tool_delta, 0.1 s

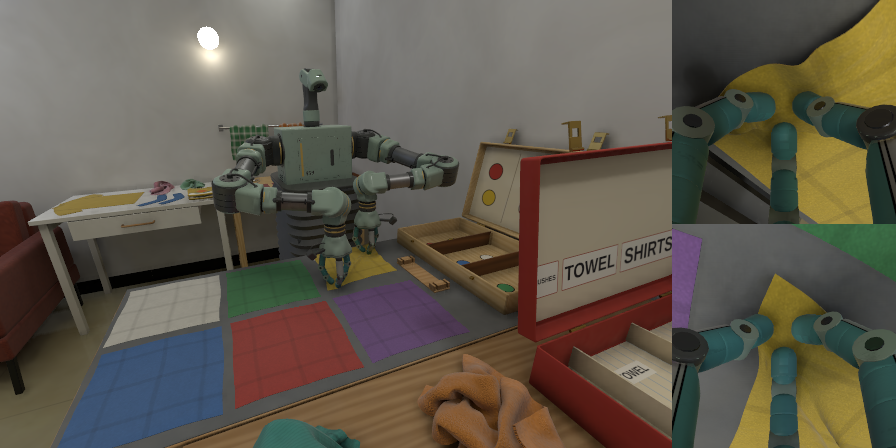R -13 469 801, 0 100 0, -24 0 97, 15, tips 0 -17 147, 13 7 147, -13 8 147. L 99 469 1016, 0 100 -1, 24 -1 -97, 14, tips 0 15 147, 13 -8 146, -12 -7 146. Base. Camera 484, -1 34 94, 100 3 0

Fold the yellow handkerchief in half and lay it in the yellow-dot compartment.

R501499502500500500501t500499501i500501500m500500500 L500499495501500500503t500500500i501498501m498497501 B500500500
